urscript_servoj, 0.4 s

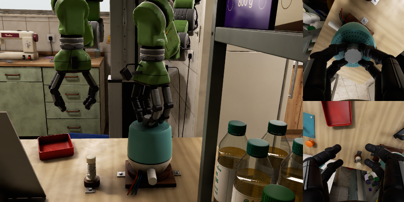R joints 0 -6 81 38 120 147 15, 535 -203 184, 0 0 -100, -25 97 0, 48, tips 18 -32 146, 18 32 146, -18 32 146, -18 -32 146. L joints -21 41 9 64 117 152 170, 605 -2 166, 0 0 -100, -84 -54 0, 21, tips 19 17 146, 18 -20 147, -18 -19 146, -18 17 146. Torso joints 824. Base. Camera 1284 -79 409, -95 11 -28, 11 99 2
servoj([0.0071, -0.1086, 1.4071, 0.6698, 2.0994, 2.5677, 0.2690]) # right
rq_move(158) # right
set_thumb([0.018, -0.032, 0.146]) # right
set_index([0.018, 0.032, 0.146]) # right
set_middle([-0.018, 0.032, 0.146]) # right
set_ring([-0.018, -0.032, 0.146]) # right
servoj([-0.3628, 0.7204, 0.1620, 1.1190, 2.0407, 2.6457, 2.9743]) # left
rq_move(213) # left
set_thumb([0.019, 0.017, 0.146]) # left
set_index([0.018, -0.020, 0.147]) # left
set_middle([-0.018, -0.019, 0.146]) # left
set_ring([-0.018, 0.017, 0.146]) # left
set_torso([0.824])
set_base([0.000, 0.000, 0.0000])

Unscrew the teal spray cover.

servoj([0.0071, -0.1043, 1.4036, 0.6679, 2.1003, 2.5665, 0.2700]) # right
rq_move(157) # right
set_thumb([0.018, -0.033, 0.147]) # right
set_index([0.018, 0.032, 0.147]) # right
set_middle([-0.018, 0.032, 0.147]) # right
set_ring([-0.018, -0.032, 0.147]) # right
servoj([-0.3617, 0.7229, 0.1616, 1.1148, 2.0390, 2.6471, 2.9724]) # left
rq_move(173) # left
set_thumb([0.019, 0.029, 0.147]) # left
set_index([0.018, -0.029, 0.146]) # left
set_middle([-0.018, -0.027, 0.147]) # left
set_ring([-0.018, 0.026, 0.147]) # left
